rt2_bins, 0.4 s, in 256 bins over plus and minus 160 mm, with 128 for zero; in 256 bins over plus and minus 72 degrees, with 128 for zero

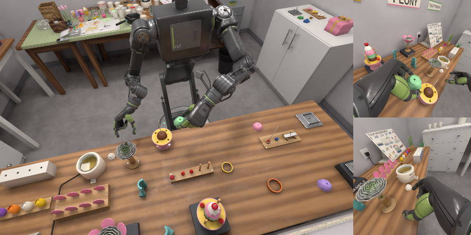R 433 -413 95, 70 -4 -71, -6 -100 0, 45, tips 15 6 124, 15 88 125, 6 44 74, -10 40 66, -22 39 60. L 542 -151 238, -33 -59 -74, -87 50 -1, 30, tips 15 -15 124, 15 -74 126, 7 -45 62, -10 -42 56, -22 -42 51. Base. Camera 968 -242 820, -61 11 -79, 24 97 -6

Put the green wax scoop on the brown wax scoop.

0 128 128 128 128 128 128 135 128 128 128 128 128 128 128 128 128 128 128 128 128 128 128 107 99 129 128 128 128 216 128 128 128 128 128 128 128 128 128 128 128 128 128 128 128 128 128 128
